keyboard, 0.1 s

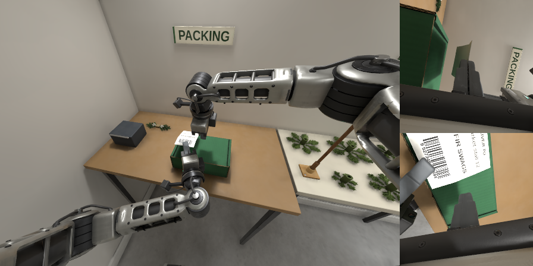R 14 346 370, 6 98 19, 22 -20 96, 0. L -53 370 341, -23 1 97, 0 -100 1, 0. Base. Head 3 42. Camera 499, 0 67 74, 100 0 0

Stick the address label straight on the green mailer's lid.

R> d1 f5 w12 k2 j1 L> d14 f7 s4 x1
